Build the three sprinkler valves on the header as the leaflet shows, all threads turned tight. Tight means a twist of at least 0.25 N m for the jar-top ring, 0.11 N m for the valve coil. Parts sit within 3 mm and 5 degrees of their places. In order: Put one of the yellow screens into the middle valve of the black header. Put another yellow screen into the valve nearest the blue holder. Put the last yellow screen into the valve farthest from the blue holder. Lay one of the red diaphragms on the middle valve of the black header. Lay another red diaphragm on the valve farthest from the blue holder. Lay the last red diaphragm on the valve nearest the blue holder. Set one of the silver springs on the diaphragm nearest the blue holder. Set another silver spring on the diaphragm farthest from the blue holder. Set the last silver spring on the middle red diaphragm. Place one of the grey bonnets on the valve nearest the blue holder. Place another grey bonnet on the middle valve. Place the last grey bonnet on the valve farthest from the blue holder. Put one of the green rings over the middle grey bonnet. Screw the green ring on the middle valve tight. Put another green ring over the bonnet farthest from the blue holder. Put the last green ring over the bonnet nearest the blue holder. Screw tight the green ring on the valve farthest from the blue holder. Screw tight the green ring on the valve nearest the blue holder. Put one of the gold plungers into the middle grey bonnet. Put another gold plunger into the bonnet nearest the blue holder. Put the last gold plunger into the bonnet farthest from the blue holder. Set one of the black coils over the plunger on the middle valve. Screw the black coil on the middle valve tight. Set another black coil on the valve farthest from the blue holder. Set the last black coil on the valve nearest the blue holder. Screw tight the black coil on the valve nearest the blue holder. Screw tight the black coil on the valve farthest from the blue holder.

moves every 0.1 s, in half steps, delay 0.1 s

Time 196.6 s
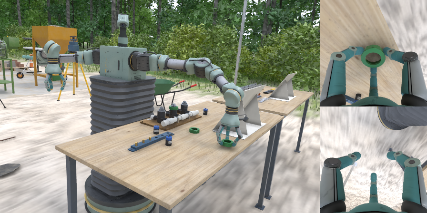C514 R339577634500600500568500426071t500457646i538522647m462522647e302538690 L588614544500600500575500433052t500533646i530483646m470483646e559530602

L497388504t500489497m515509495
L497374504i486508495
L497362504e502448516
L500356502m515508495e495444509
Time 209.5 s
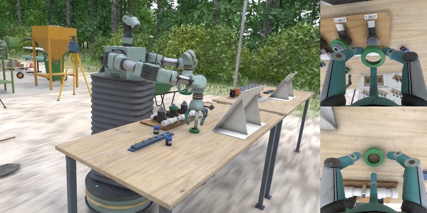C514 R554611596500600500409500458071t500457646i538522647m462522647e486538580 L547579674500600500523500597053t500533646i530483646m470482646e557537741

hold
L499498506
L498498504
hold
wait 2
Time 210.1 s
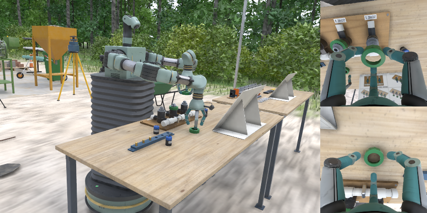C514 R554611596500600500409500457071t500457646i538522647m462522647e486538580 L547579675500600500523500597053t500533646i530483646m470482646e557537742

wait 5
R497504502 L497508502497500499500
R497512502 L494522502496500498500
R496522500 L494540502495498496500
R496528500 L496550500
R497528499 L496556500
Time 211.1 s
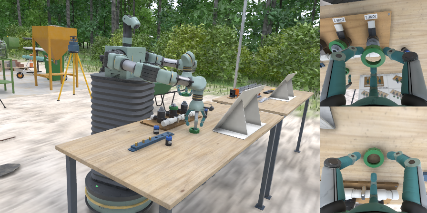C514 R554613596500600500409500458071t500457646i538522647m462522647e486539580 L546582675501600499523501597053t500533646i530483646m470482646e557540742

R498526501t500504501i496497500m504498500 L497558502
R498518501m504497500 L498552501
R498512501t500505500i495497500m504497500 L498546501
Rt500506500i495497500m505497500 L498532501
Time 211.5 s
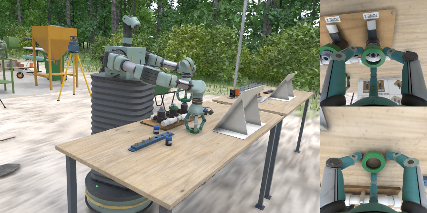C514 R554618595500600500409500457065t500460647i535520647m465520647e487542581 L546593675502600498523501597053t500533646i530483646m470482646e556548744

Ri495497500m505497500 L497524502
Rt500504499i495497499m505498499 L498516501
Rt500510497i488493496m512493496 L498512501
Rt500515494i481489492m519489492
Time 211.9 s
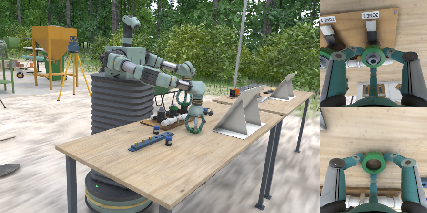C514 R554619595500600500409500457056t500465647i531518647m468518647e487543581 L546598674502600498523502597053t500533646i530483646m470482646e555551744

Rt500513496i483491494m517490494
R499490503t500511497i485492495m515491495
R497480502500496500500 Li486507495m514509495
R490464506500476500500m514491495
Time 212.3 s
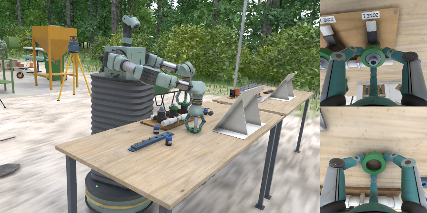C514 R554619595500600500409500458053t500466646i530517646m470518646e487543581 L546598674502600498523502597053t500533646i530482646m470482646e555552744

R479450511500450500500
R463438521500416500500 Lt500490497i485508495m515509495
R447430531500392500500t500511497m514492496 Lt500489497i484508495
R429422540500376500500i486493496 Lm516510495
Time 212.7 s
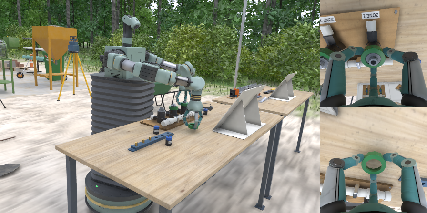C514 R551612597500600500423500436053t500466646i530517646m469517646e485537578 L546599674502600498523501597053t500533646i530482646m470482646e555552744

R414420547500372500500e456438464
R403422552500370500500e453440466
R396426556501370502500e453444471
R394430560499370503500
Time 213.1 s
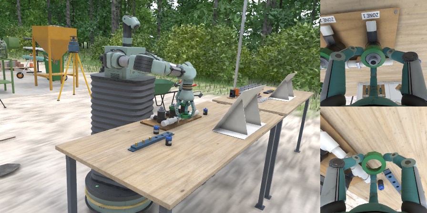C514 R538598605501600500488500401053t500466646i530517646m469518646e476526571 L546599674502600498523501597053t500533646i530482646m470483646e555552744

R394434560499370503500
R397440558499372503500t500509497i487493496m513492496
R404446554501372502500
R418454547501370502500
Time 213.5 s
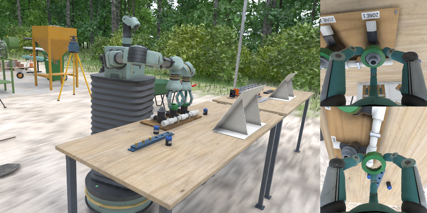C514 R520587615501600500562499421053t500466646i530517646m469518646e469516568 L546599674502600498523501597053t500533646i530482646m470483646e555552744

R435462539501374502500t500510497m514492495 Li485508495m515509495
R453472527498390501500t500511497i486492495m515492495
R470480519500412500500i485491495
R483488511500446500500m515491495
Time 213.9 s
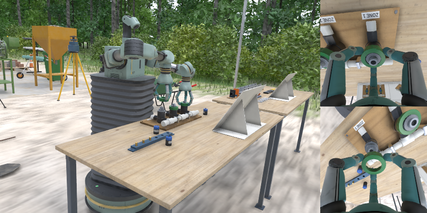C514 R507580622501600500600499491053t500466646i530517646m469518646e464507567 L546599674502600498523501597053t500533646i530482646m470482646e555552744

R493492504501474502500i485492495
hold
hold
R499498503
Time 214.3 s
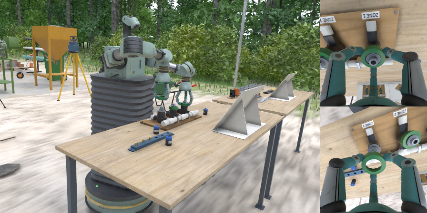C514 R505579623500600500600500509053t500466646i530517646m469517646e464507567 L546599674502600498523501597053t500533646i530482646m470483646e555552744

hold
hold
R499498503
hold
R499498503
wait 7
R499508503
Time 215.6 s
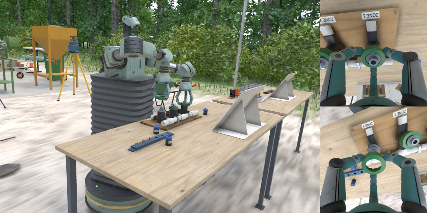C514 R505579623500600500600500508053t500466646i530517646m469517646e464507568 L546599674502600498523501597053t500533646i530482646m470483646e555552744

R499522506
R499540506
R499550506
R499558503
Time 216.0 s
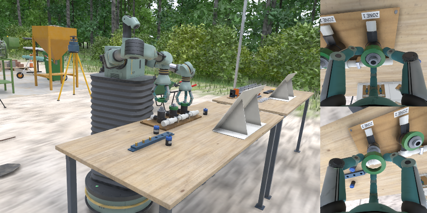C514 R505584623500600500600500508053t500466646i530517646m469517646e465509568 L546599674502600498523501597053t500533646i530482646m470482646e555552744

R499558503
R499552503
R498544501
R498534501
